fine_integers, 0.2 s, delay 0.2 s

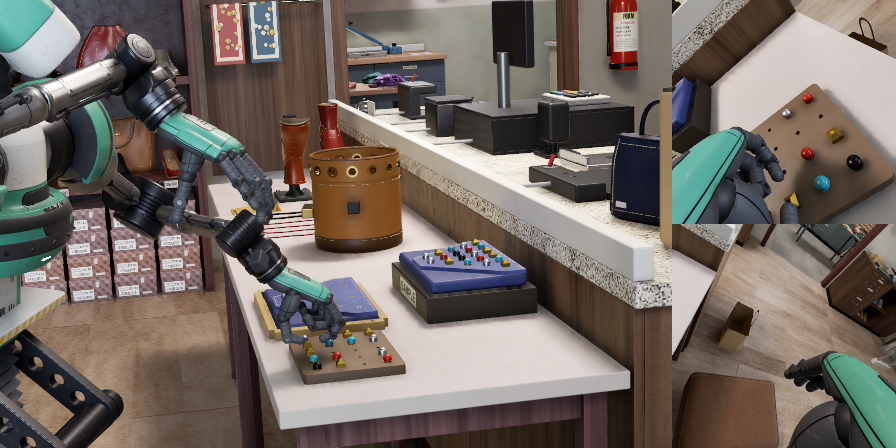R 409 -126 330, 0 0 -100, 100 0 0, 96, tips 15 -12 123, 21 106 124, 4 106 125, -13 107 122, -28 104 102. L 443 245 33, 0 -1 -100, -95 -32 0, 12, tips 18 -28 107, 18 -66 108, 6 -44 74, -10 -40 66, -21 -39 59. Camera 790 -1491 590, -16 97 -20, 99 16 -6
40879,-12569,32970,-22206,-22220,11,9600,1494,-1203,12306,2112,10564,12424,394,10632,12533,-1255,10667,12163,-2816,10435,10223,44288,24520,3324,25466,-18259,114,1206,1786,-2771,10676,1761,-6567,10773,648,-4385,7375,-956,-3978,6613,-2107,-3914,5928

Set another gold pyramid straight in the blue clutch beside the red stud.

40879,-12566,32953,-22197,-22225,8,9600,1492,-1200,12307,2112,10562,12425,393,10631,12533,-1256,10666,12164,-2816,10434,10224,44054,24646,2928,25458,-18254,134,1228,1789,-2769,10707,1759,-6563,10767,648,-4373,7342,-959,-3983,6629,-2081,-3916,5928
